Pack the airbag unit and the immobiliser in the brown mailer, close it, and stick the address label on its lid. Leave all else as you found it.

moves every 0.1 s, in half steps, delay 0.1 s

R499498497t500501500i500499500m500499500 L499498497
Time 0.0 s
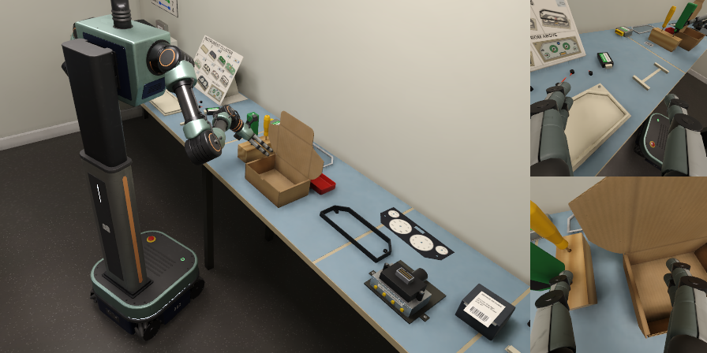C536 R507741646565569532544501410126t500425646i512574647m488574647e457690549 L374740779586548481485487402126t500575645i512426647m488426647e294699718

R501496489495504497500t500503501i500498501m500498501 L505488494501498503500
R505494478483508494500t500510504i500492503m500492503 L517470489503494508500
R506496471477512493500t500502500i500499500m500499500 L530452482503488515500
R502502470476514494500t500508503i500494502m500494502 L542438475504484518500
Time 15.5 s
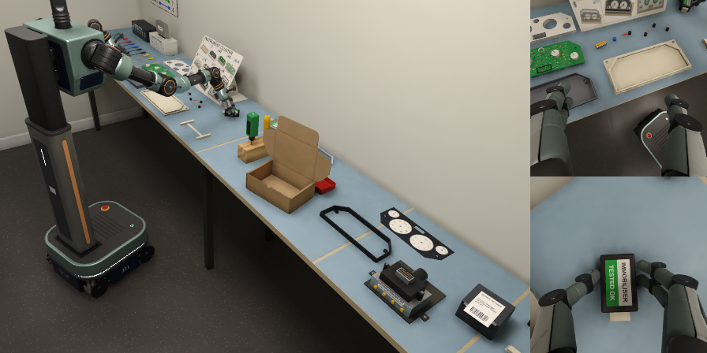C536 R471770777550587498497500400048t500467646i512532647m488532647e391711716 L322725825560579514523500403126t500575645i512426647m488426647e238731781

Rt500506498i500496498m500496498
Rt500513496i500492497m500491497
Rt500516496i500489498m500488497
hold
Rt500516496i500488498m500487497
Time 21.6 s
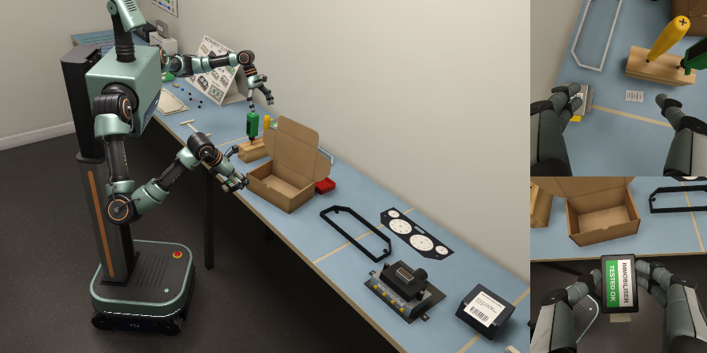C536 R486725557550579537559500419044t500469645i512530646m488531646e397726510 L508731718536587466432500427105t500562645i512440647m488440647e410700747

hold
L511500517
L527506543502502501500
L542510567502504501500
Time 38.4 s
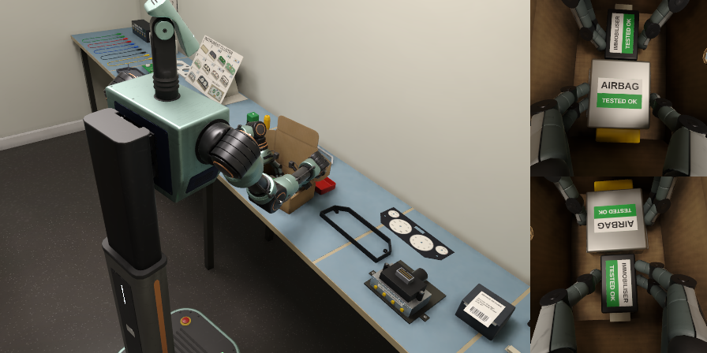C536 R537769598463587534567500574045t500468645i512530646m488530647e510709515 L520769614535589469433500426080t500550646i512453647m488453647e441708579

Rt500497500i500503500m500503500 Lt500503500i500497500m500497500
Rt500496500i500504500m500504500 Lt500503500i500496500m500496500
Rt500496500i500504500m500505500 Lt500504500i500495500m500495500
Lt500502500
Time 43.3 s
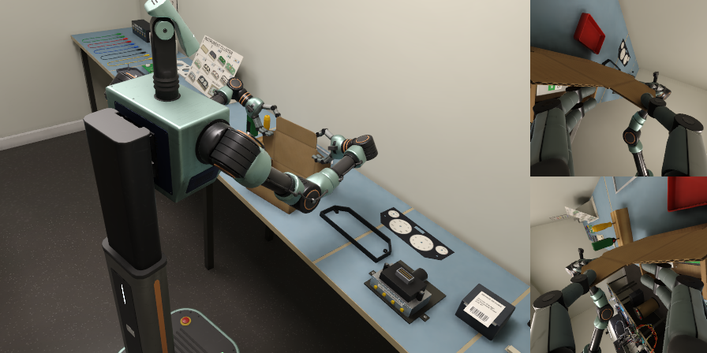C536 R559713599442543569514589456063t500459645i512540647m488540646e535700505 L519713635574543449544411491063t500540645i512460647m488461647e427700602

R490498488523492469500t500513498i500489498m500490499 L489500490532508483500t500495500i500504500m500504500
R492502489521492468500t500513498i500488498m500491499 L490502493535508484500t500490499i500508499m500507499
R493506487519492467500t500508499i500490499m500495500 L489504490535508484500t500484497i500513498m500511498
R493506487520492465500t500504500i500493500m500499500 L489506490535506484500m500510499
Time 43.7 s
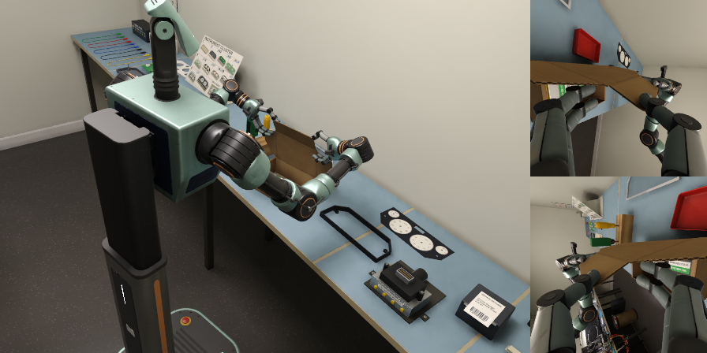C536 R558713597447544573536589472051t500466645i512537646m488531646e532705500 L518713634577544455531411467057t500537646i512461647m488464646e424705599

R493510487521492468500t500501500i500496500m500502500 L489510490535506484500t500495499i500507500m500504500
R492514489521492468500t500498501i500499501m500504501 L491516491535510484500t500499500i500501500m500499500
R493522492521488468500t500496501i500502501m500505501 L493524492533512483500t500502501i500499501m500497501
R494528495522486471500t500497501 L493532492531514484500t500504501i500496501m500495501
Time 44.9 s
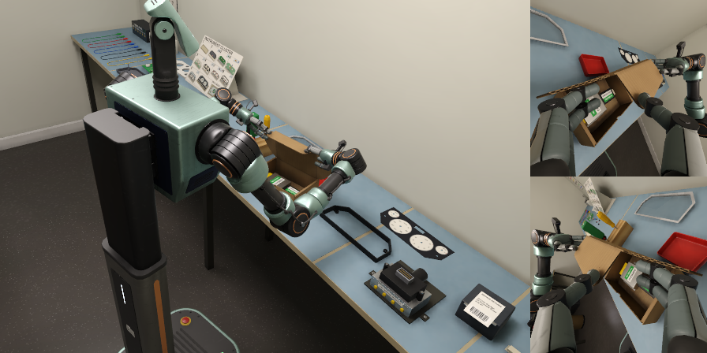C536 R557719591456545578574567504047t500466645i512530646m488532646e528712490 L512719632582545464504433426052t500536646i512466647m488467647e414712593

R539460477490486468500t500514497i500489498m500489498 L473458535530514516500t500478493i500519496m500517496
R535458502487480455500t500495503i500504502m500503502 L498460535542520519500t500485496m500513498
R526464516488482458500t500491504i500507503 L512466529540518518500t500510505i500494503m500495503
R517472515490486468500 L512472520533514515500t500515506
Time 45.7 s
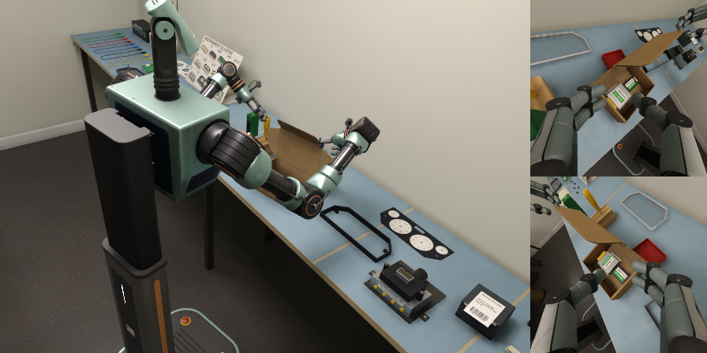C536 R568708588466570563593536510037t500472646i512527647m488526647e537702500 L508708643566570473500464407036t500527646i512474647m488474647e423702603

hold
hold
R499500502 L501500498
L501500498
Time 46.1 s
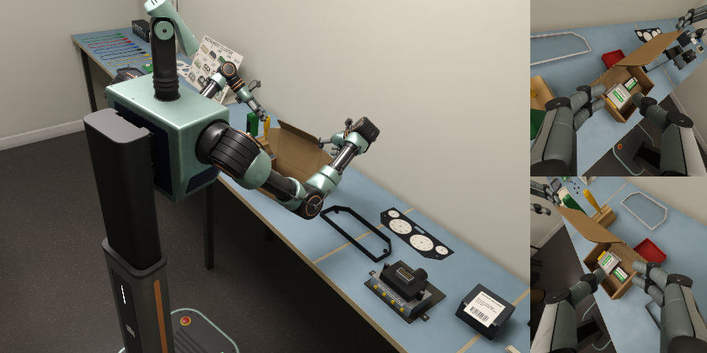C536 R568708588466570564593536510037t500472646i512527647m488526647e537702500 L508708643567570473500464407038t500528646i512474647m488473647e423702603

R498500499
hold
hold
hold
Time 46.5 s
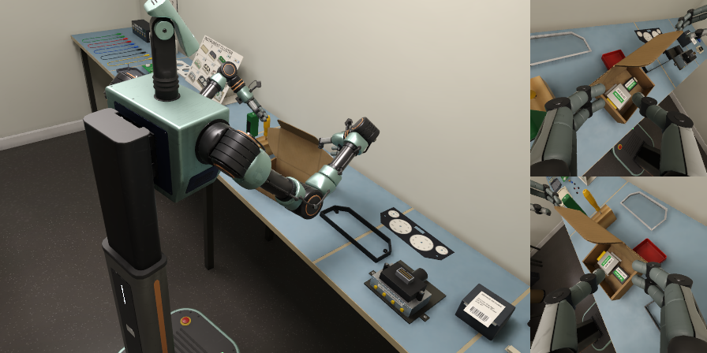C536 R568708588466569564593536510037t500472646i512527647m488526647e536702500 L508708643567569473500464407038t500528646i512474647m488473647e423702603

R509506518497494489500t500501500i500499500m500499500 L517508511511508506500t500499500i500501500m500501500
R518514539491486478500 L537518524521516511500
R524522550490482472500t500505499i500496499m500496499 L549524532527520514500t500495499i500504499m500504499
R522530549488484471500t500503500i500497500m500498500 L548530529526518516500t500497500i500502500m500503500
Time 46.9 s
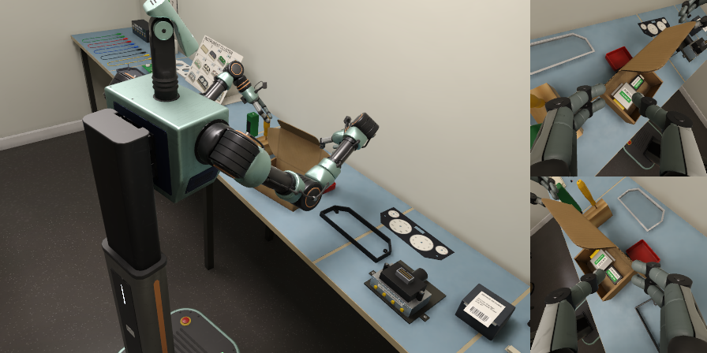C536 R571711594470575558595527515035t500473646i512526647m488526647e536698506 L513711646561575475494473404036t500527646i512474647m488474647e429698603

R509536534488492480500t500505499i500496499m500496499 L534536513518508514500t500494499i500505499m500505499
R496538516489504494500t500501500i500499500m500499500 L515540497505496512500t500499500i500501500m500501500
R491534504492518507500 L505536491491482509500
R489528503492530516500t500499501 L503530490483470507500
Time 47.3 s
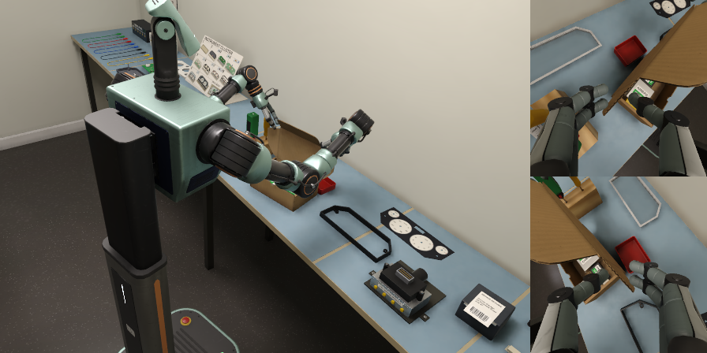C536 R573719600476583551597519516028t500477645i512523646m488523646e534693515 L520720649552583480493481402028t500523645i512478646m488477646e439692603

R491520500490536520500 L500520491481464506500
R491510495492536520500t500499500 L497508492479464505500t500501500
R491502491493538519500 L494502490479462505500
R490496488494538517500 L490496488482462504500
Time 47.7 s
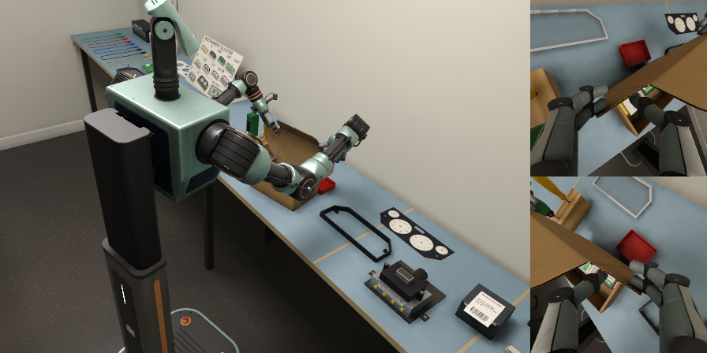C536 R572723600477582552594534488030t500476646i512523646m488523646e532696515 L520724648553582481520466408030t500524645i512477646m488477646e438695600

R489496487494536520500 L489496487480464503500
R488498489494534524500 L491498486476466503500m500501500
R488500492493530526500t500501500 L493500487473468504500m500502500
R488502494493528530500m500499500 L496500487470470502500m500501500
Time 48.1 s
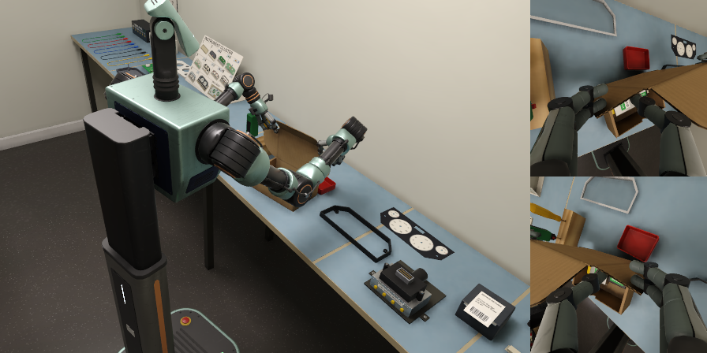C536 R570723598478581554581546463031t500475646i512523646m488525646e530700512 L518724645555582483544454423032t500525645i512477646m488475647e436699598

R485502494494528533500t500505499i500498500m500497500 L497502485466472500500t500496499i500502499m500504499
R484504496497528532500t500508498i500495499m500494499 L497504485467472499500t500493498i500505499m500506499
R482504495503530529500m500493499 L498504483471470494500t500492498i500506499m500508498
R482504495510532525500 L498504481477468488500t500492498
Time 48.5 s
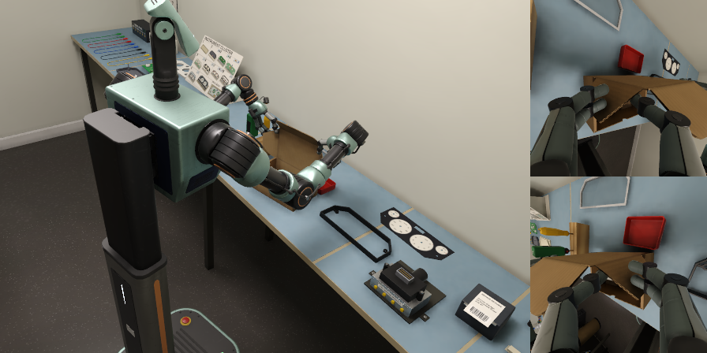C536 R567724598471577557558561447028t500477645i512520646m488525647e530701510 L518724643559577476558439447029t500524645i512480645m488475646e434700598

R482504495512530520500t500504499i500499500m500495499 L498504481482470486500
R486504497511524514500t500502499i500501500m500497499 L498504486486476488500t500496499i500499500m500505499
R491502500506516510500i500502501 L499502493493486492500t500497500i500498501m500504500
Rt500501500i500503501m500498500 L498502499497494496500t500498500i500497501m500503500
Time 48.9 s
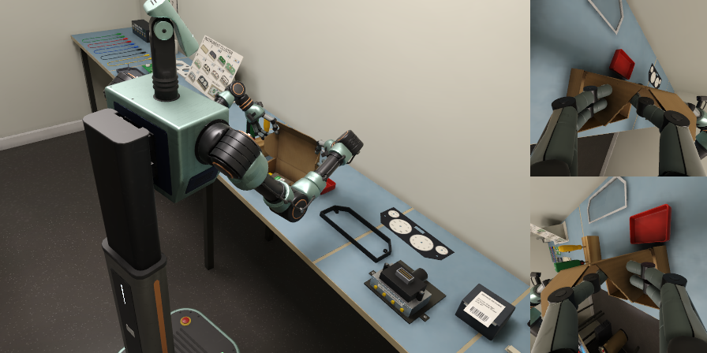C536 R564725597474569568538572442027t500476645i512519645m488523646e527708503 L518725639570569480561428467027t500523645i512483645m488476646e428707594

Rm500499500 Lt500498500i500497501m500502500
Lt500498499
R498500499502500501500i500501500 L499500497499498497500t500499499m500501500
R499496497513504505500t500501499i500501500 L496496498497494485500t500499500i500501500m500501500
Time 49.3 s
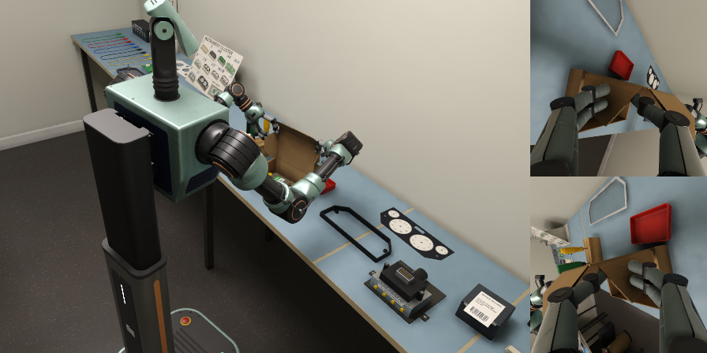C536 R564725598474568569537573442029t500476646i512521646m488524646e526708502 L518725639571568481561427469030t500525646i512480646m488477646e427708593

R498492495527510509500t500499499i500503500m500501500 L496492498494488472500t500501500i500500499m500499500
R497488492534514513500t500498499i500503500 L493488496493484465500t500502500i500498500m500498500
R497486492535514516500t500498500i500504500m500501500 L493486496492484462500t500500499i500499500m500499500
R498488495528516519500 L495490497487482469500t500501500i500498501m500500499
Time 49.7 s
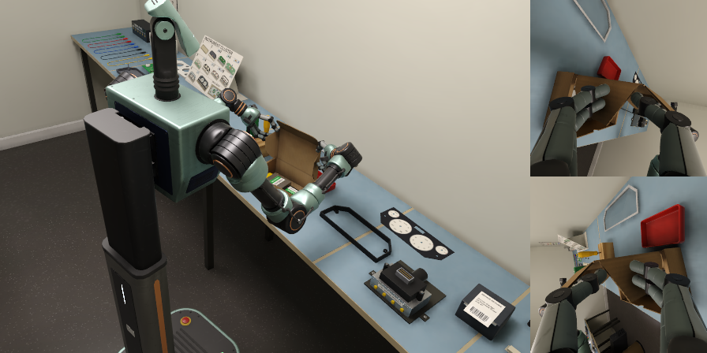C536 R564723597476552582527585454034t500474645i512524646m488528647e525712495 L518723640584552485548415477034t500526646i512479646m488472647e419713590

R499494497520518526500t500498500i500503500m500499500 L496494498480478478500t500503500i500497500m500500499
R501498498511518531500 L497498501472476485500
R503502499505520534500t500498500i500503500m500498500 L499500502467474490500t500503500i500495500m500501500
R503502499501520537500t500498500i500502500 L499500502465474493500i500495500
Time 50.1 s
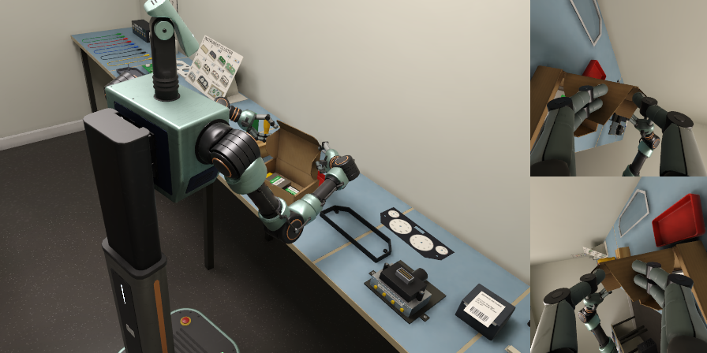C536 R565722597479536591504593464039t500472645i512527646m488530647e523715488 L517722640593537493537407500039t500529646i512477646m488469646e412717586

R500500500500518536500t500496500i500504500m500500499 L500500500468478497500t500503500i500493501m500499500
R499498502492516532500 L500498500470482505500
R498498504484510528500t500496500i500504500m500502499 L503498499470488514500t500504500i500494501m500497500
R497496505477508527500t500496500i500504500m500503499 L507498499472492519500t500504500i500496500m500497500
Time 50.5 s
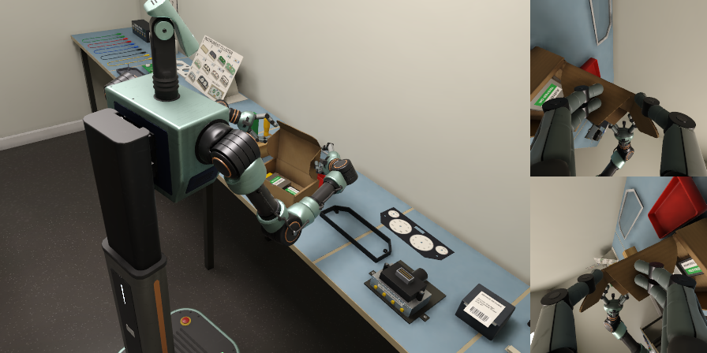C536 R566723597482535592476589462045t500469645i512530646m488531646e521716486 L517723641593537499536411527046t500532646i512470647m488467647e411719583

R496498507475504523500t500496500i500504500m500504500 L508498497476496521500t500504500i500496500m500496500
R490500506473494509500m500504500 L506500492485506524500m500496500
R485502503473486495500t500498500m500504501 L505502487498518526500i500498500
R479504501473480486500m500504501 L503504481507526526500m500497500
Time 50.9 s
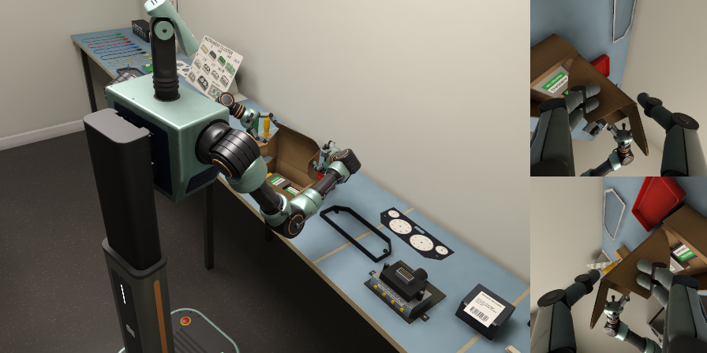C536 R565723598477549584467578446052t500465645i512534646m488534646e524714492 L518723640585552492551423538054t500536646i512466647m488464646e417716586

R477506501473474482500t500499500i500501500 L502506479511528526500t500501500m500497500
R477508501474472480500 L502508479513530527500i500499500
R476508499475472478500 L502508479514530525500
R476508499478470477500 L502508479518532523500
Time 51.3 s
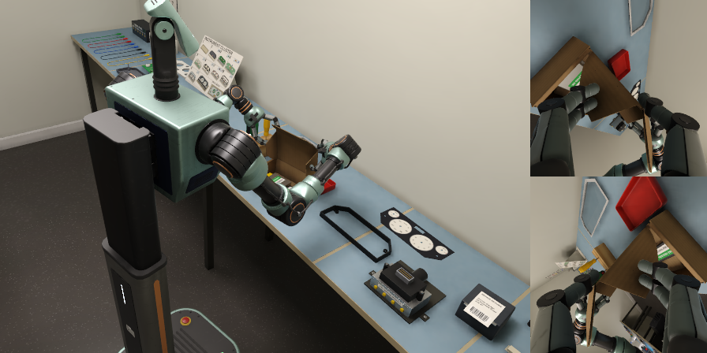C536 R560726598471567568488568428055t500464645i512535646m488537647e525710501 L519726636570569480571432518056t500536646i512465647m488461646e426710590

R476508499481470476500 L501508476519532521500
R474510498481470476500m500499500 L499510475519532521500m500501501
R474512498481470476500 L499510475519532521500
R473512495485470477500m500497500 L498512474518532518500m500503501
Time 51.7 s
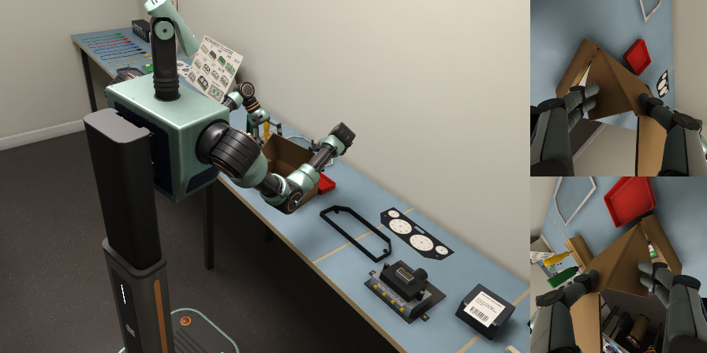C536 R556729597470581550517556419056t500463645i512535646m488539647e522706510 L519729631552582476582444490058t500537646i512465647m488459647e435706589

R471516492489468478500 L493518470518532514500t500497499i500502499m500503499
R467526481496470482500t500502500i500498500m500497500 L486528466517530506500t500493499i500506499m500507499
R465538473502472488500t500506499i500495499m500494499 L479538462513528500500t500488498i500509499m500510499
R470540475502482492500t500510499i500493499m500491499 L478542468507518499500i500507499m500509499
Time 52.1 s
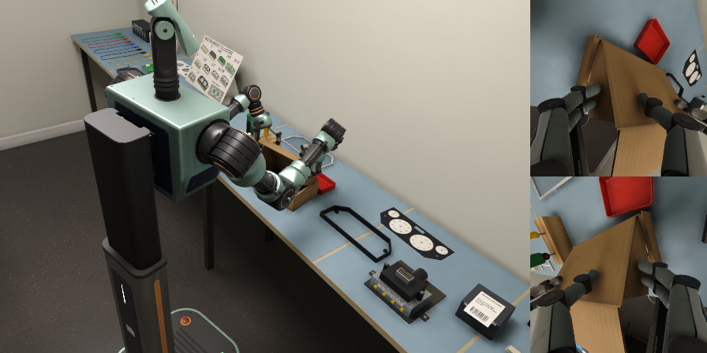C536 R550734594473588538543547423056t500464645i512534646m488540647e517706515 L516734625540589476581454464053t500534645i512468646m488461647e440705585

R480536483499492497500t500505500i500497500m500494500 L482538477502508501500t500494500i500504500m500506500
R488522492t500504500i500497500m500494500 L490524488t500497500
Lt500499500i500502500m500503500
R498500499500500500500t500501500m500495499 Lt500501500i500501500m500502500
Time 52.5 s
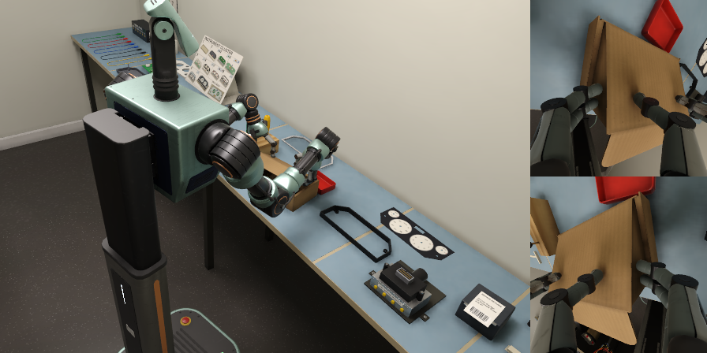C536 R546741591472589536549546425048t500469645i512532646m488538647e512710512 L513740621538589475578454458046t500529645i512470646m488463647e437709580

Rt500499500i500499500m500496499
Lt500502500i500500501m500501499
Rt500498500m500497499
Rm500498500 Lm500501500
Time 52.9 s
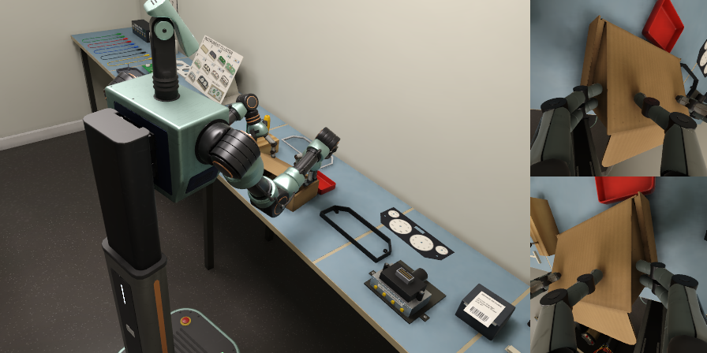C536 R546741591472589536549545425049t500469645i512532646m488538647e512711512 L513741621538589476579455458048t500531645i512469647m488463647e437709580

Ri500500501 Li500500499m500501500
hold
Rt500499500 Lt500501500m500501500
R498494499500500500500
R509478496t500498501i500501500m500498500
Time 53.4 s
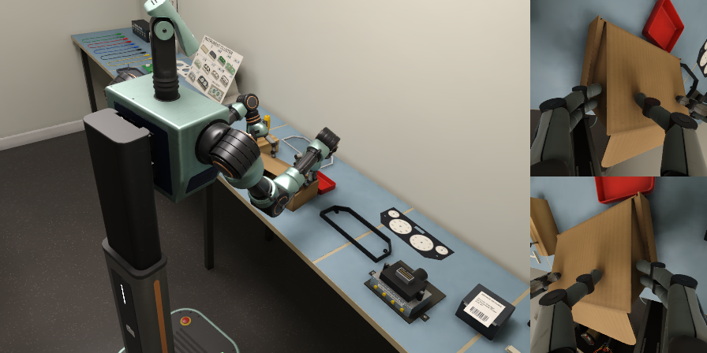C536 R546741591472589536549545425050t500468645i512532647m488538647e512711512 L513741621538589476579455458049t500532645i512468646m488462646e437709580

R519456490503498499500t500496501i500503500
R516438486515482492500t500494501i500505500m500501500 L499500497
R500430487531464484500t500496500m500501500
R489434487539456477500t500496500i500504500m500502500
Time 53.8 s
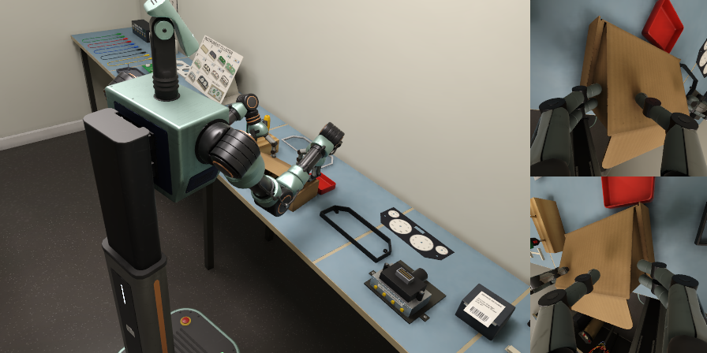C536 R549733590472588539555547431054t500464646i512535647m488537647e516710511 L513741621538589475579455458050t500532645i512469646m488462646e437709580

R483440489542452475500i500503500m500502500
R475460492542452470500t500497500i500503500m500502500
R470482493541456465500i500503500m500502500
R466494496542458463500t500498500m500502500
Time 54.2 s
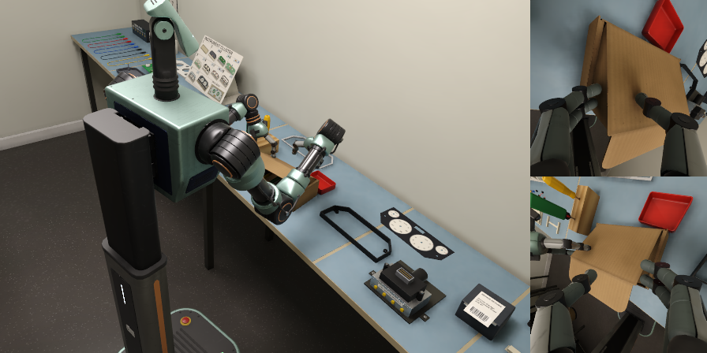C536 R545720588473579555583548471061t500460646i512539647m488539647e515713504 L513741621538589475579455458050t500532645i512469646m488462646e437709580

R464498495543458461500t500498500i500502500m500502500
R465498493543458461500m500502500
R467498494541458460500t500498500i500502500m500502500
R468504497543462457500
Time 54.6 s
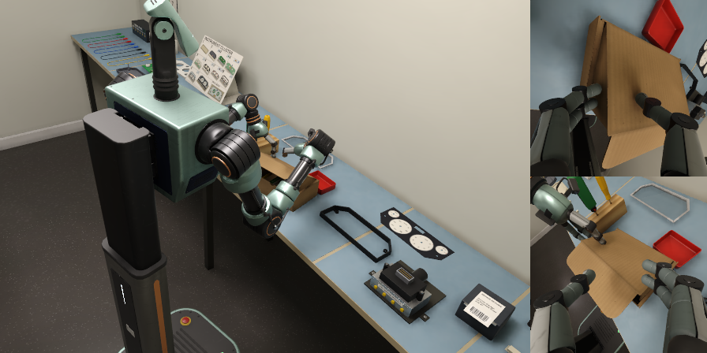C536 R538719588475567570597524511065t500458646i512541647m488541647e506720495 L513741621538589475579455458050t500532645i512469646m488462646e437709580

R471508499541466456500t500498500i500502500m500502500
R471512499540470453500
R472518501543474448500t500498500i500502500m500502500
R477520501541478451500
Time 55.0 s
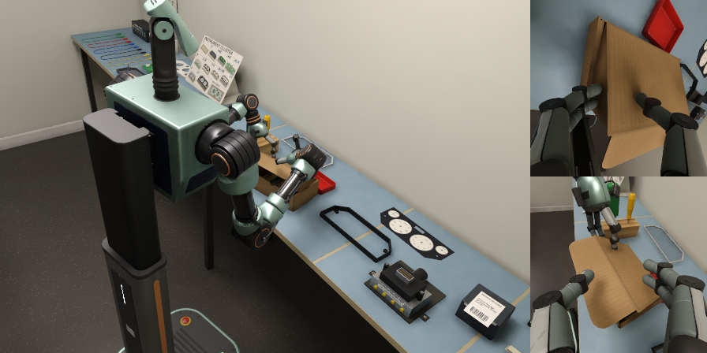C536 R532721588476553582591482538069t500456646i512542647m488542647e497724487 L513741621538589475579455458050t500532645i512469646m488462646e437709580

R482522500538482457500
R489534499533494467500
R496550498527508478500
R509554505519512485500
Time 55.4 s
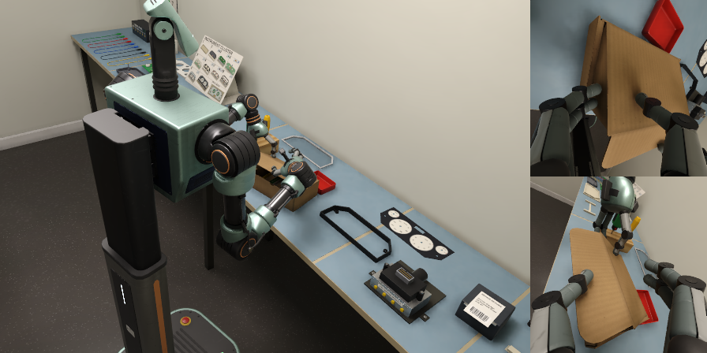C536 R528726589481535591574445537071t500455646i512544647m488544647e487726478 L513741621538589475579455458050t500532645i512469646m488462646e437709580

R517552515511510488500 Lm500501500
R523540525505506491500 Lt500504501i500496501m500503500
R526532527
R518516518 Lm500504500
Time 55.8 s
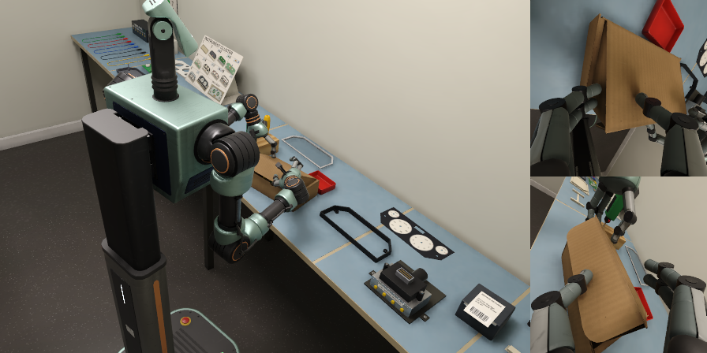C536 R531737592490528596571435526072t500454646i512544647m488544647e484726477 L513741621538589476579455458051t500533645i512468646m488462647e437709580

Li500498500m500504500
R500500500 Lm500504500
Rt500501500 Lm500504500
Lt500503500i500497500m500502500
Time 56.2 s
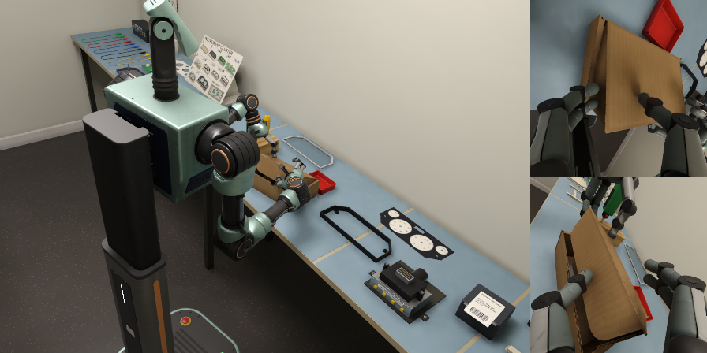C536 R534739594490528596571435526072t500454646i512544647m488544647e486726479 L513741621538589476579455458055t500536646i512465647m488463647e437709580

R500502500 L498502499
R498506499 L494508499t500503500i500497500m500501500
R499508497 L492510498t500504500i500496500m500498500
R499508497t500501500 L492510498t500503500i500497500m500497500
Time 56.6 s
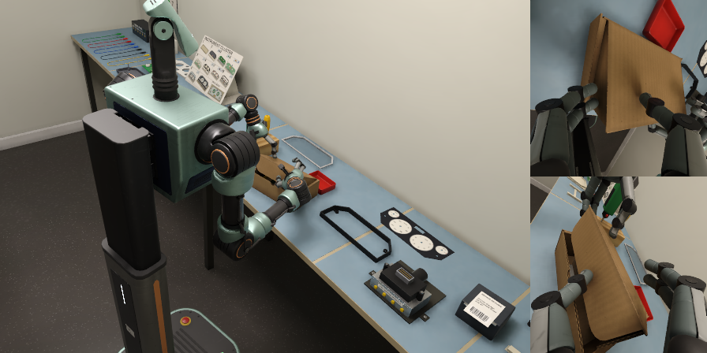C536 R534740594490528596571435526072t500455646i512544647m488544647e486726479 L513742621538589475579455458059t500539646i512462647m488464647e437710580

R498508499 L494510499t500505500i500495500m500493500
R496508498 L494510499t500502500i500498500m500496500
R496508498 L492512498t500505500i500495500m500493500
R497510496 L488514496i500497500m500496500
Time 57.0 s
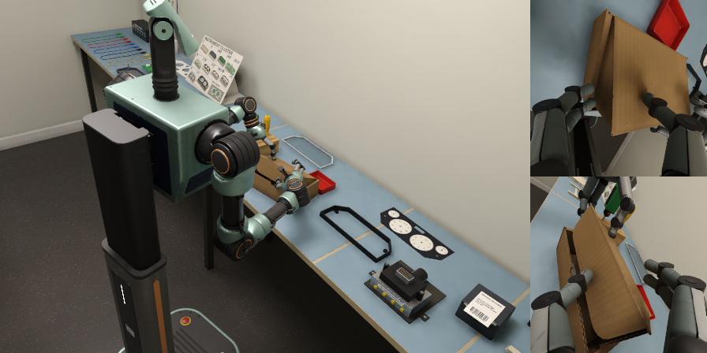C536 R533742594490528596571435526071t500455645i512544647m488544647e486726478 L511744621538589475579454458068t500543646i512458647m488459647e435711580

R496508495 L488516496t500507500i500494500m500494500
R495506493 L488516496i500496500m500497500
R492498485499500502500t500505500i500498500m500497500 L489516494t500505500i500496500m500496500
R490490475495498506500t500508500i500496500m500495500 L493518492t500504500
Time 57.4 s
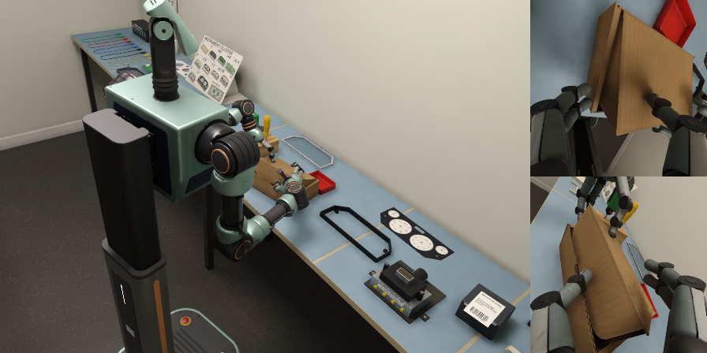C536 R532744593490528596571435526072t500454645i512544647m488544647e485726477 L509747621539589475579454458079t500550646i512453647m488454647e433713579

R492482467488500514500 L492526489
R500476464484502523500t500507499i500494499m500494499 L492530489t500501500
R511472465481506528500t500501500i500498500m500498500 L494530490t500499500
R521470468478508534500t500504500i500497500m500497500 L496532491
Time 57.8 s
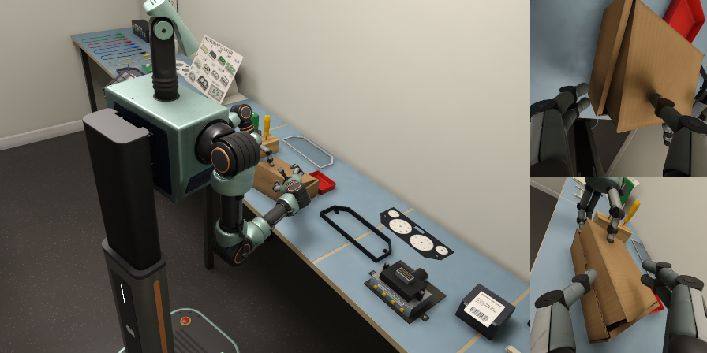C536 R531741586487534593577445531060t500462645i512540647m488539646e486726473 L508752620539589475579454459085t500553645i512452647m488451647e431714577

R533462472474512538500t500501500i500498500 L497528494t500498500
R541456472472516537500t500504500i500497500m500497500 L498522495t500498500
R538458475475514532500t500501500 L497516496t500497500
R528468481480512526500t500504500i500497500m500497500 L497512496
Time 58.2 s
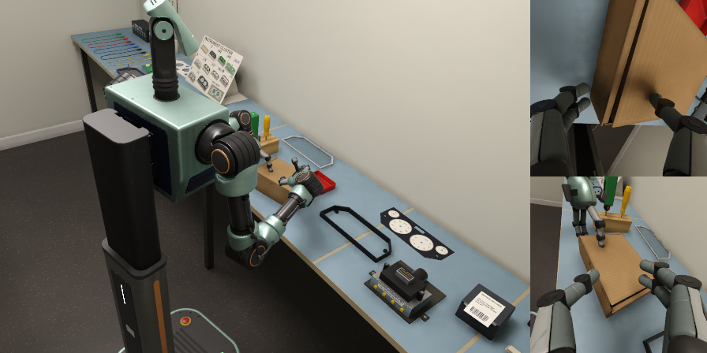C536 R538734580485547587592474530055t500464645i512537647m488536646e498725469 L507758619539589475579454459084t500553645i512451647m488451647e430715576

R516478490490508515500t500509498i500492499m500493499 Lt500497500
Rt500499500i500498500m500499500 Lt500497500
R498498499500500500500
Lt500496501
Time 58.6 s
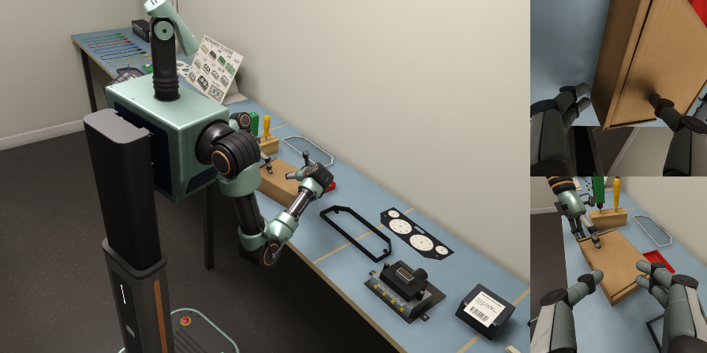C536 R543730577483553583596488527044t500470644i512532646m488531646e505724469 L507760618539589475579454459083t500552645i512451647m488451647e429715575

hold
Ri500501500
hold
R496496500 Lt500496500
hold
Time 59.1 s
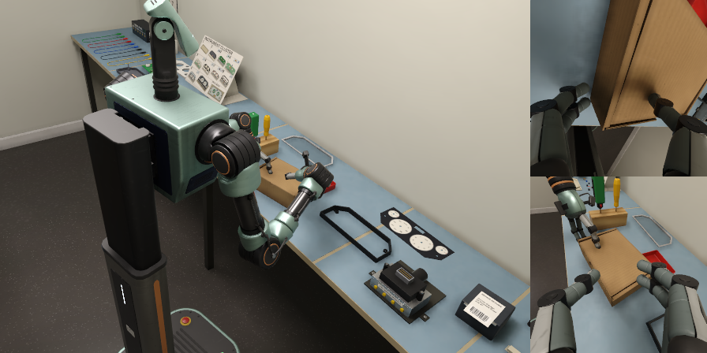C536 R543730577483553583596488527051t500465645i512534647m488533646e505724469 L507760618539589475579454459083t500551646i512451647m488451647e429715575

Lt500496500
Lt500495500
hold
R507498490503498495500 L496490498
R523496473508492484500 L496464498
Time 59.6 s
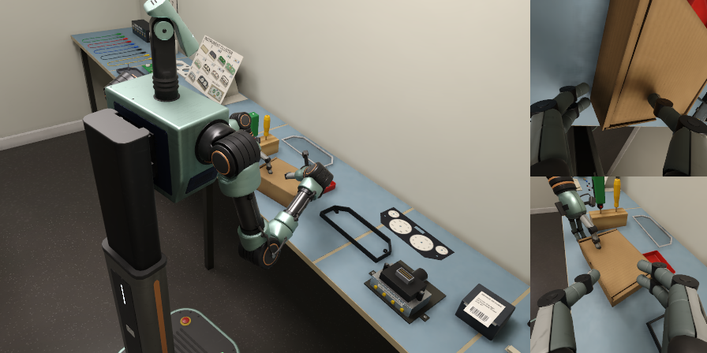C536 R542729577483553583595487527051t500465645i512534647m488533646e505724469 L507760618539589475579454459082t500550645i512451647m488451647e429715575

R541496456515486472500t500501500i500499500m500499500 L498434499t500498500i500501500m500501500
R556494439520484461500t500506499i500495499m500495499 L498410499503502499500t500493500i500506500m500506500
R567494427523480456500t500505500i500495500m500495500 L487402503508508497500t500501500i500502500m500502500
R571492424525478452500 L469406511522520493500t500499500i500504500m500504500
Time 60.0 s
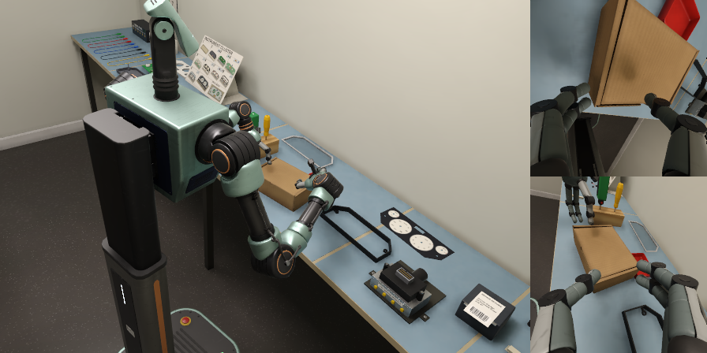C536 R553729566486547587586462534046t500468645i512532646m488531646e514719454 L507745619539589476578455457073t500544645i512454647m488454647e431715576

R571494428525480452500t500503500i500497500 L452418518532530490500t500496500i500505500m500505500
R563494435523482456500t500501500i500498500 L439432522537536485500t500501500i500502500m500502500
R559492438522482457500t500502500m500499500 L434438524540538483500t500496500i500505500m500505500
R559492438522482457500t500507499i500495499m500495499 L433440526542540484500t500499500i500501500m500501500
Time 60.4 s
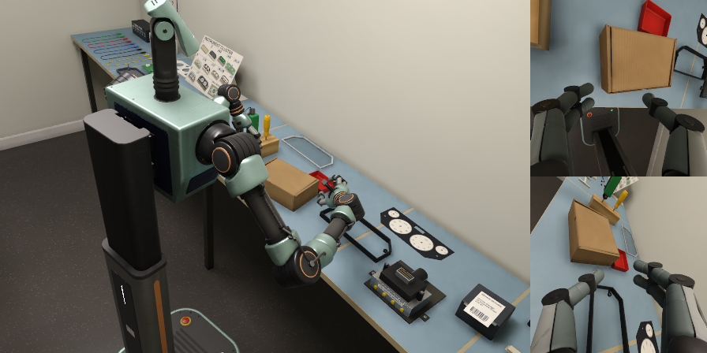C536 R568728551487536592562430536040t500471645i512528646m488529646e527703434 L496728623543589489561462430069t500543646i512458647m488457647e427716578

R562494437522480457500t500504500i500495500m500496500 L433438526544542484500t500492499i500505499m500505499
R562492437523480456500t500504501m500496501 L433438526544542484500t500495500i500505500m500505500
R564490436523482456500t500503501i500496501m500497501 L432438528545542483500t500495500i500505500m500505500
R553492446519484463500t500500501i500500501m500499500 L441446523537536485500t500495500i500505500m500505500
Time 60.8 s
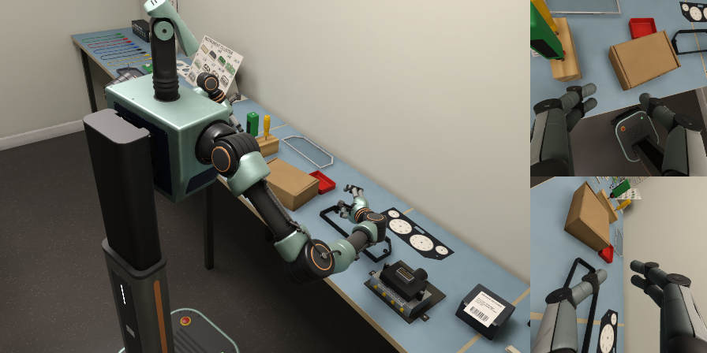C536 R582726536483526595530409530031t500476645i512524646m488525647e534693428 L482714629554584504530485406058t500537645i512462646m488462647e409717586

R533492463515488472500t500505499i500496499m500496499 L456462516526526489500t500499500i500501500m500501500
R517496480508494484500t500501500i500498500m500498500 L476478508514514494500t500494499i500505499m500505499
R506498492503498495500t500504499i500497499m500497500 L492492503504504497500t500499500i500502500m500502500
Rt500499500i500500501m500499500 Lt500495500i500504500m500504500
